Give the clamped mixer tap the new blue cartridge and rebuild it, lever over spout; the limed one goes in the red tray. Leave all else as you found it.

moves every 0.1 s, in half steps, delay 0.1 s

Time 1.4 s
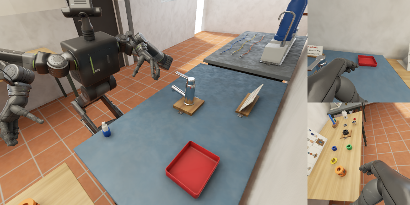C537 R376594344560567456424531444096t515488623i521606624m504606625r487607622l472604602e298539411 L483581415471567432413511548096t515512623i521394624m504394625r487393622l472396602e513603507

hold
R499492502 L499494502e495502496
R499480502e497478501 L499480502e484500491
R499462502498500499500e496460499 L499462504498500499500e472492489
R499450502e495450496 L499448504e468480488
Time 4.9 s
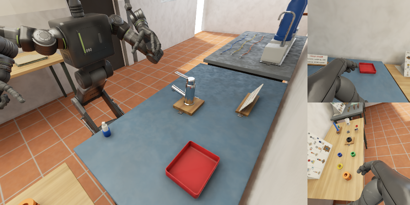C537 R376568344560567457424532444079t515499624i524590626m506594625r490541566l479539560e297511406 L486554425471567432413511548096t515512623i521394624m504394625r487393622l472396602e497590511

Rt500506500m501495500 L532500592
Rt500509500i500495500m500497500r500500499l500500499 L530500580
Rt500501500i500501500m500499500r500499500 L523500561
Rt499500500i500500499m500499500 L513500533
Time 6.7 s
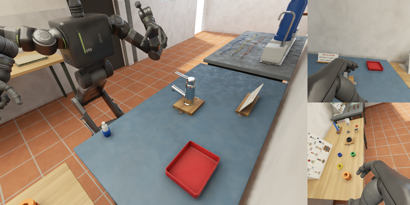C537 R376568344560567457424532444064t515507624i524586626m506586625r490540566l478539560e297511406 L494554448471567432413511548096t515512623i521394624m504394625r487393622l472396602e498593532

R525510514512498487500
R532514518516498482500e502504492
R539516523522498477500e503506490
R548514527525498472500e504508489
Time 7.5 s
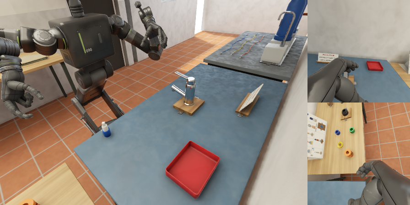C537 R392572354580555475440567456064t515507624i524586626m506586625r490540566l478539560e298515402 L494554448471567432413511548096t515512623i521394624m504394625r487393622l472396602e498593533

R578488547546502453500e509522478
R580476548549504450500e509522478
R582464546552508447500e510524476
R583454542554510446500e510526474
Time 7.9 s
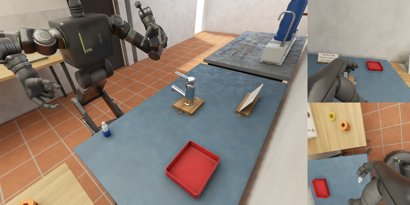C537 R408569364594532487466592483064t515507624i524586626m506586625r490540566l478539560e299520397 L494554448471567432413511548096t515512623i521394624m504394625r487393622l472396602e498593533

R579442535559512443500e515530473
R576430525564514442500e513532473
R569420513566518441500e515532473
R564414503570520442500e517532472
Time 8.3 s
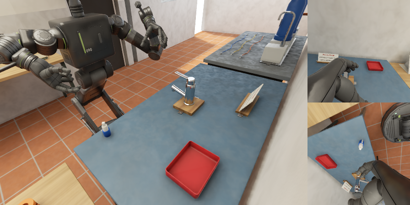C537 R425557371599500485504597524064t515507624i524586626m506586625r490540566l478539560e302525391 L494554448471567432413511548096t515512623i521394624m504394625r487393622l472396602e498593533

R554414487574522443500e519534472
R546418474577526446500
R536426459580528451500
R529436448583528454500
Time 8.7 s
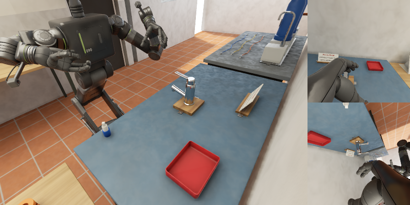C537 R435539368589476461545563563064t515507624i524586626m506586625r490540566l478539560e306532386 L494554448471567432413511548096t515512623i521394624m504394625r487393622l472396602e498593532

R523450438586530458500
R519470433589530463500
R514490433589530469500
R514510435589528475500
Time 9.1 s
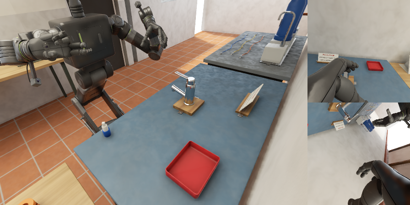C537 R439529354571485431570503571064t515507624i524586626m506586625r490540566l478539560e312539380 L494554448471567432413511548096t515512623i521394624m504394625r487393622l472396602e498593532

R513528443591526482500
R512544454590524486500
R514556469590522492500
R515566484587518497500
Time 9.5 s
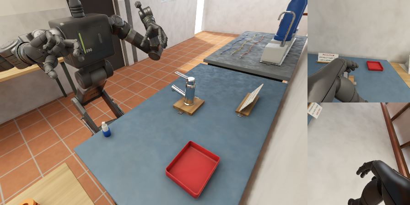C537 R441535341556525421578454542064t515507624i524586626m506586625r490540566l478539560e318547376 L494554448471567432413511548096t515512623i521394624m504394625r487393622l472396602e498593532

R521570500585516501500
R522572515584512507500
R524568532579506510500
R521562546573502514500
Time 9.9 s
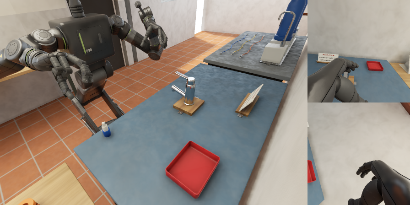C537 R444552341548568444581442499064t515507624i524586626m506586625r490540566l478539560e326554372 L494554448471567432413511548096t515512623i521394624m504394625r487393622l472396602e498593532

R519556560568498517500
R517546568562494517500
R513538573557492518500
R509528574552490520500
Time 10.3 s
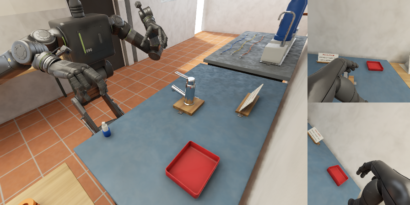C537 R448564354539591484587458474064t515507624i524586626m506586625r490540566l478539560e334557369 L494554448471567432413511548096t515512623i521394624m504394625r487393622l472396602e498593532

R505520573548486521500
R502514570542486519500
R498508566536486518500
R496504560531486514500
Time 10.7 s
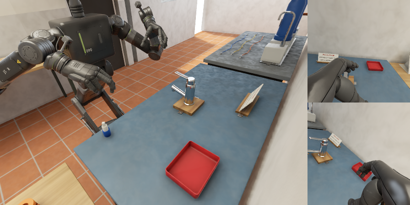C537 R449569370526595519594481471064t515507624i524586626m506586625r490540566l478539560e342560367 L494554448471567432413511548096t515512623i521394624m504394625r487393622l472396602e498593532

R495500551527486513500
R495496542522488511500
R494496534516490509500
R494498527512492508500
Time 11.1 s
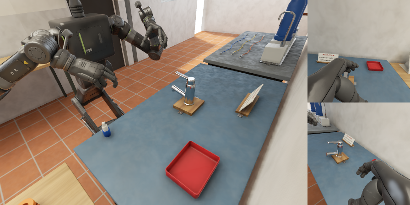C537 R447570382514591540597495477064t515507624i524586626m506586625r490540566l478539560e346561367 L494554448471567432413511548096t515512623i521394624m504394625r487393622l472396602e498593532

R497498518509496505500
R499498510
hold
R500500500500498500500
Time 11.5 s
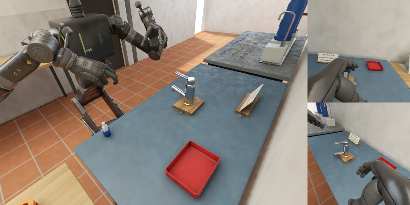C537 R447569386510588546598500480064t515507624i524586626m506586625r490540566l478539560e348561366 L494554448471567432413511548096t515512623i521394624m504394625r487393622l472396602e498593532

hold
R500498500
hold
B503504500
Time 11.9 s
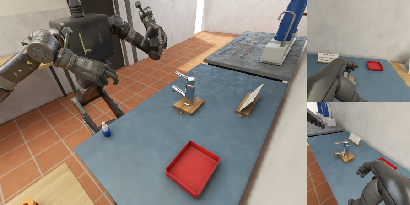C537 R447569386509588546598500481064t515507624i524586626m506586625r490540566l478539560e348561366 L494554448471567432413511548096t515512623i521394624m504394625r487393622l472396602e498593532

B508512500
B514522500
B520532500
B525539500
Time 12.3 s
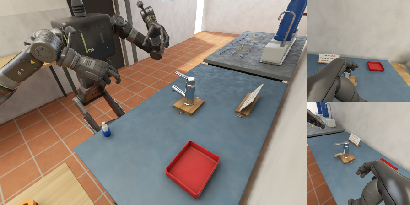C537 R451569387510588546598499481064t515507624i524586626m506586625r490540566l478539560e353561368 L499554449471567432413511548096t515512623i521394624m504394625r487393622l472396602e503593534

B530546500
L502500501 B533551501
B536555501
B537558500
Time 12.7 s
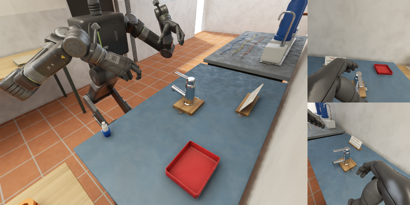C537 R472569394509588546598500481064t515507624i524586626m506586625r490540566l478539560e374561375 L520554456471567432413511548096t515512623i521394624m504394625r487393622l472396602e524593541

R503500503 B537557500
B537557500
B535554501
B532550500
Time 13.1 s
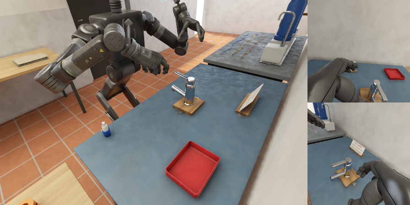C537 R500569403509588546598500481064t515507624i524586626m506586625r490540566l478539560e402561383 L548554465471567432413511548096t515512623i521394624m504394625r487393622l472396602e552593549

B528544500
B523536500
B518528500
B512518500
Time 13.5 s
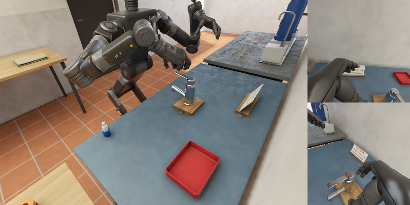C537 R522569410509588546598500481064t515507624i524586626m506586625r490540566l478539560e423561390 L570554472470567432413511548096t515512623i521394624m504394625r487393622l472396602e573593556

B506509500
hold
hold
hold
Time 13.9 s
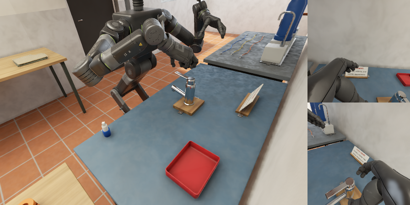C537 R528569412509588546598500481064t515507624i524586626m506586625r490540566l478539560e429561392 L576554474471567432413511548096t515512623i521394624m504394625r487393622l472396602e579593558

hold
hold
hold
hold
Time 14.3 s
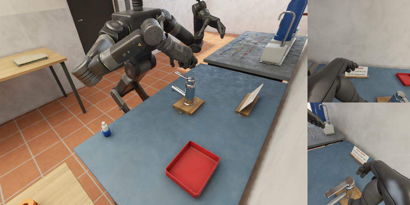C537 R527569411509588546598500481064t515507624i524586626m506586625r490540566l478539560e429561392 L575554474471567432413511548096t515512623i521394624m504394625r487393622l472396602e579593558

R516516501500502500500t500503500i500497500m500497500
R535536502t500507500l501500499
R549550505500504500500t501524497i499489499m500489498r500500498l501501498
R548556507500504500500t500502500i500499500m500499500r500499500l501500500
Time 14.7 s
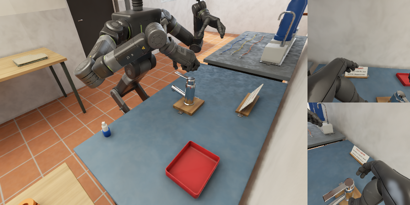C537 R532574412509588546598500480057t515512624i524584626m506583625r490540566l479539560e431563392 L575554474471567432413511548096t515512623i521394624m504394625r487393622l472396602e579593558

R540560514t500495500i500501500
R529562522500502500500r500500501l500500501
R517560526
R510554528
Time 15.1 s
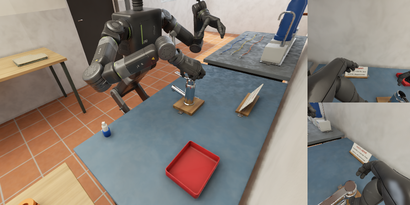C537 R540586415510588546598500479056t515512624i524583625m506583625r490540566l479539560e437569393 L575554474471567432413511548096t515512623i521394624m504394625r487393622l472396602e579593558

R506542523
R503530516
R501514509
hold
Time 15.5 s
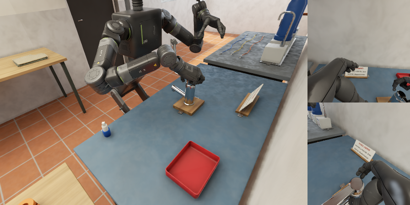C537 R541594419510588546598500478057t515511624i524583625m506583625r490540566l479539560e437573394 L575554474471567432413511548096t515512623i521394624m504394625r487393622l472396602e579593558

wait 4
R498498499
hold
hold
hold
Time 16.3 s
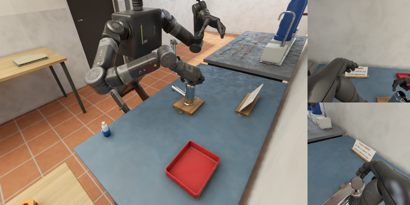C537 R541594419510588546598500478057t515511624i524583625m506583625r490540566l479539560e437574395 L575554474471567432413511548096t515512623i521394624m504394625r487393622l472396602e579593558

Rt500507500i500495500m500494500
Rt500512500i500489500m500489500
Rt500513500i500488500m500488500
Rt500511500i500488500m500488500
Rt500510500i500497500m500497500
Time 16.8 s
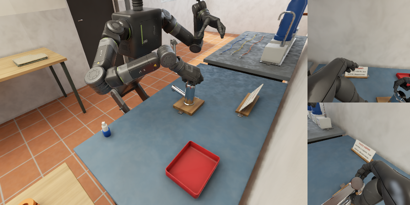C537 R541594419510588546598500478038t515521624i524574626m506573626r490540566l479539560e437574395 L575554474471567432413511548096t515512623i521394624m504394625r487393622l472396602e579593558

Rt502517496i499491498m500491497r500500499l500500499
Rt504536486i498481494m499482492r500500497l500500497
Rt507549474i497473490m499474487
R499498502t506545478i497475491m499476489r500500497
R499494502t505541483i497476493m499477491r500500497l501501498
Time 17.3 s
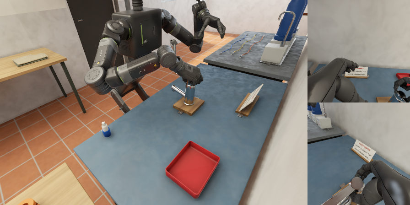C537 R541594419510588546598500478033t515523624i525571625m506572625r490540563l479539557e437574395 L575554474471567432413511548096t515512623i521394624m504394625r487393622l472396602e579593558

R499492502t504537486i497479494m499479492l501501498
R499490502t505539483i496477493m499478491r500500497l501501498
R499488502t506544480i496475492m499475490r500500497l500500498
R499486502t507548476i496472490m499473488l500500498
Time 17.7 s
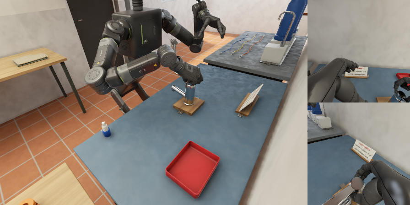C537 R541594419510588546598501478033t514523624i524571626m505572625r490540560l479540555e437573394 L575554474471567432413511548096t515512623i521394624m504394625r487393622l472396602e579593558

R498484499t509550474i496471490m500472488r500501497l500500498
R498484499m501472487l500501498
R496490499t509548476i496474490m503474488
R498496499t505541482i498476492m504478491r499501498l500501498
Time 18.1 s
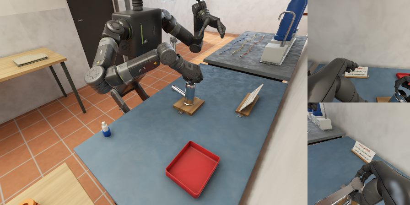C537 R541592419511588546598500479032t515524624i522571626m500570625r491541557l479541552e437573394 L575554474471567432413511548096t515512623i521394624m504394625r487393622l472396602e579593558

R498494499t505544480i498474491m505477490
R497494501t505548476i496472490m500475489r499501499
Rt503543481i496476492m500478491r500502499
R500498500t502538485i497479493m500481492
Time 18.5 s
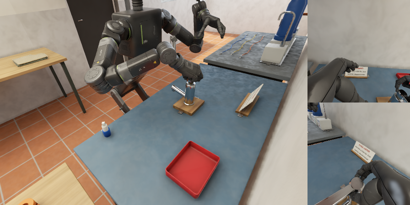C537 R540591419510588546598500478033t516523624i524571626m505570625r490542556l478542551e437572394 L575554474471567432413511548096t515512623i521394624m504394625r487393622l472396602e579593558

hold
hold
R499484502t502536487i497480494m501482493
R503470505t502532489i497482495m501483494
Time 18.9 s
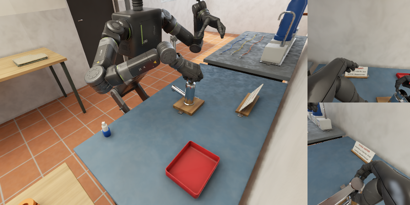C537 R540591419510588546598500478033t515523624i525570625m505571625r490543555l478542550e437572394 L575554474471567432413511548096t515512623i521394624m504394625r487393622l472396602e579593558

R511464520500502500500t502530490i497484495m501485494
R522476538500506500500i497484496m500485495
R533508556500508500500t503532489i497483495m500484494
R537542568500508500500t503534488i497482495m500483494
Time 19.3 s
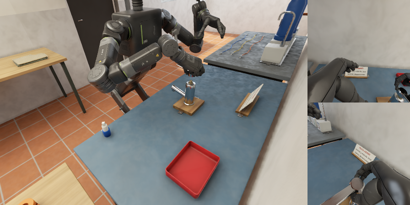C537 R543585422511588546597500477034t515522624i525570625m506571626r490543555l478542550e441571393 L575554474471567432413511548096t515512623i521394624m504394625r487393622l472396602e579593558

R539562571500510500500
R541566571500510500500
R541566571500510500500t503533489
R541566571500510500500
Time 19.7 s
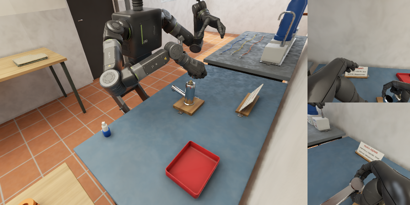C537 R552598438514588545595500470033t515522624i525570626m506571626r490543555l478542550e450579397 L575554474471567432413511548096t515512623i521394624m504394625r487393622l472396602e579593558

R539566571501510498500
R539566569501510498500e544548541
R539566569500510500500e545546545
R537564564500508500500e541544548
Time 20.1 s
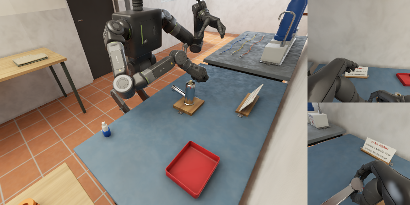C537 R561612452518588544593500463033t515522624i525570626m506571626r490543555l478542550e459589405 L575554474471567432413511548096t515512623i521394624m504394625r487393622l472396602e579593558

R527562548500506500500e524540543
R516558528t503532489i496483495m500484494e509532532
R505536512e499516516
Re498506506
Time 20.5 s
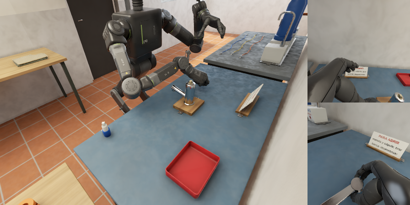C537 R566624461519588543592500460034t515522624i524571626m505571626r490543555l478542550e465597413 L575554474471567432413511548096t515512623i521394624m504394625r487393622l472396602e579593558

hold
R501498498500502500500
hold
hold
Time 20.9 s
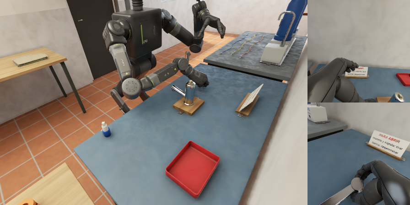C537 R566625461519588543591500459034t515522624i524571626m505571626r490543555l478542550e465598414 L575554474471567432413511548096t515512623i521394624m504394625r487393622l472396602e579593558

R498508499
R498516499
R498522499
R498520499
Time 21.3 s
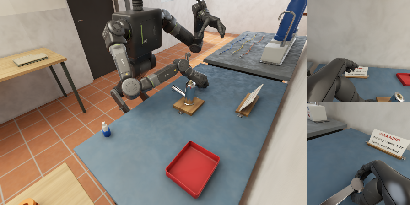C537 R566627461519588543591500459034t515522624i524571626m505571626r490543555l478542550e465599415 L575554474471567432413511548096t515512623i521394624m504394625r487393622l472396602e579593558

R497518501
R500514500
R500508500
hold
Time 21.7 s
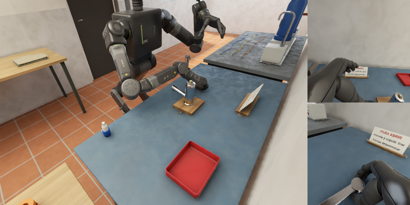C537 R566630461519588543591500459033t515522624i524571625m505570625r490543555l478542550e464600416 L575554474471567432413511548096t515512623i521394624m504394625r487393622l472396602e579593558

R498504499500500500500
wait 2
Rt501517496i499491498m501492498
Rt500499500i500499500m500499500
Ri500501500m500501500
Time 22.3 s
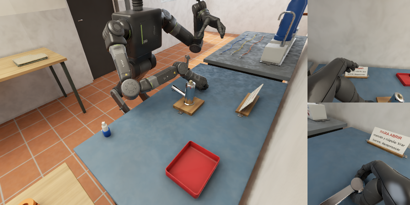C537 R566630461520588543591499459034t515521624i524570625m505570625r490543555l478542550e463600416 L575554474471567432413511548096t515512623i521394624m504394625r487393622l472396602e579593558

Rt500499500i499502500m500502500
Ri500503500m500503500
Rt500499500i500503500m500504501
R497496497t500494499i500508500m500511501r500498504l500498502
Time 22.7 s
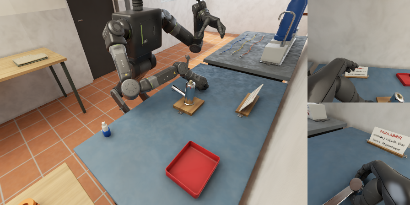C537 R566630461520588543591500459039t515518625i524573626m505571624r490543555l478542550e463600416 L575554474471567432413511548096t515512623i521394624m504394625r487393622l472396602e579593558

R496486492t501487499i500512500m500519501l500498505
R495476488t501485499i500512500m500523500r500498507l500499504
R494466486t500492500m501509500r500499504l501499506
R492452485t500499501m501500500
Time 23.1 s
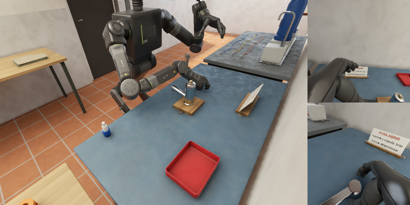C537 R565627460519588543591500459068t515505624i524585626m506591625r490541561l478540555e463599415 L575554474471567432413511548096t515512623i521394624m504394625r487393622l472396602e579593558

R488438484498502499500r500500502l501499504e504470474
R478432468495506503500t500502500m500497500r500500502
R467432450492510504500r500500502
R460430439492510506500r500500502
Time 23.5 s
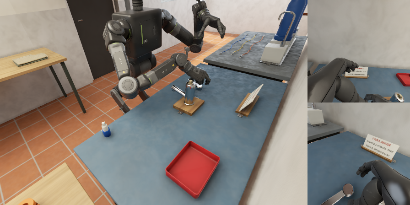C537 R562615454520589541590500456066t515506625i524587626m506588625r490541564l479539559e463594409 L575554474471567432413511548096t515512623i521394624m504394625r487393622l472396602e579593558

R459430437492512506500r500500502
R459430437492512506500
R459432437492512506500
R459432437492510506500
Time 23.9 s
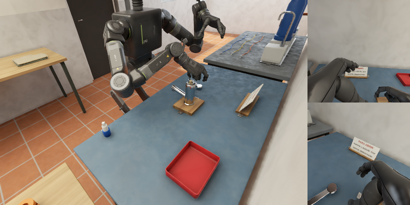C537 R555603443520592535586500450066t515506624i524587626m506588625r490540566l479539559e458586402 L575554474471567432413511548096t515512623i521394624m504394625r487393622l472396602e579593558

R459432437492510506500
R459432437492512506500
R459436437492512506500e470448474
R459450437492512506500e465454477
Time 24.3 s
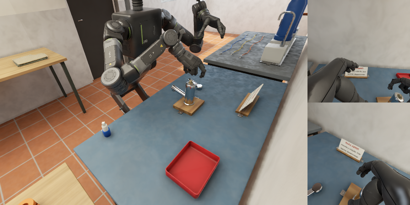C537 R546589430519594528582500443066t515506624i524587626m506588625r490540566l479539559e453576396 L575554474471567432413511548096t515512623i521394624m504394625r487393622l472396602e579593558

R462472440492512506500
R473512458
R486538479497504501500
R495538494
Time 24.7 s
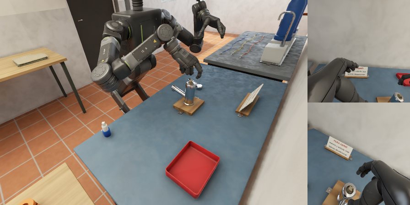C537 R539583418518596522578500437066t515506624i524587626m506588625r490540566l479539559e445570393 L575554474471567432413511548096t515512623i521394624m504394625r487393622l472396602e579593558

hold
hold
hold
R503520505t500504500m500499500
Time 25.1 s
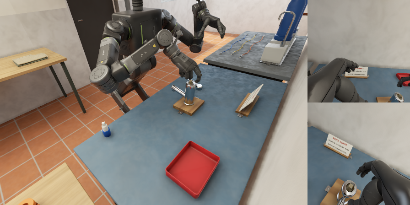C537 R538588417518596521577500436066t515506624i524587626m506588625r490540566l479539559e443572394 L575554474471567432413511548096t515512623i521394624m504394625r487393622l472396602e579593558

R506540508t501512500i500496500m500495499r500500499l500501499
R509548511t500504500i500499500m500498500r499500500l500501500
R510542509t500498500
R506534508r500500501l500500501
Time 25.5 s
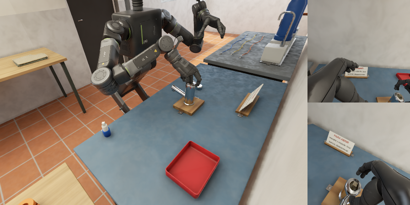C537 R540596418517596521577500436057t515513624i524585626m506585625r490540565l479539559e443575395 L575554474471567432413511548096t515512623i521394624m504394625r487393622l472396602e579593558

R504528508
R501514504
hold
hold
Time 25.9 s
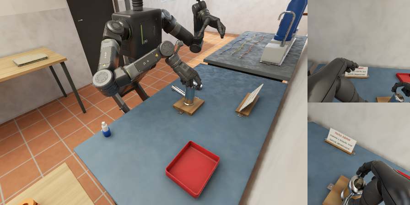C537 R540600419518596521577500436062t515508624i524586626m506586625r490540566l479539560e443578396 L575554474471567432413511548096t515512623i521394624m504394625r487393622l472396602e579593558

Rt500504500i500498500m500497500
R500500500t500509500i500493500m500492500
Rt500513500i500489500m500488500
Rt500512500i500489500m500488500
Rt500510500i500488500m500488500
